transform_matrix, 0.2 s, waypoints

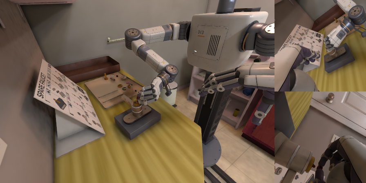R 574 8 991, 91 -37 -19, 38 92 3, 0, tips 18 35 106, 19 56 108, 6 45 62, -10 42 56, -22 41 51. L 480 310 1117, 8 -30 -95, -24 92 -31, 96, tips 15 12 123, 21 -106 124, 4 -106 125, -13 -107 122, -28 -104 102. Base. Camera 781 407 1314, -40 -74 -54, -86 51 -6
right matrix: -0.164 0.382 0.910 0.574 0.102 0.924 -0.369 0.008 -0.981 0.032 -0.190 0.991; gripper: 0.000; thumb: 0.018 0.035 0.106; index: 0.019 0.056 0.108; middle: 0.006 0.045 0.062; ring: -0.010 0.042 0.056; little: -0.022 0.041 0.051
left matrix: -0.966 -0.243 0.082 0.480 -0.257 0.918 -0.301 0.310 -0.002 -0.312 -0.950 1.117; gripper: 0.096; thumb: 0.015 0.012 0.123; index: 0.021 -0.106 0.124; middle: 0.004 -0.106 0.125; ring: -0.013 -0.107 0.122; little: -0.028 -0.104 0.102
base: 0.000 0.000 0.000

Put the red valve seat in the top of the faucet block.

right matrix: -0.166 0.382 0.909 0.575 0.083 0.924 -0.373 0.007 -0.983 0.014 -0.185 0.988; thumb: 0.019 0.039 0.104; index: 0.020 0.052 0.105; ring: -0.011 0.042 0.056; little: -0.021 0.041 0.051
